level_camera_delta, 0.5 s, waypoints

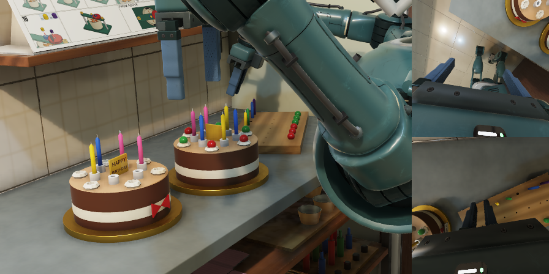R 51 291 1489, -36 92 16, 42 0 91, 17. L -22 139 787, 0 100 0, 39 0 92, 110. Base. Camera 427, -2 27 96, 100 6 0

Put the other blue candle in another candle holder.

R562551652501500502500 L500500500 B500500500
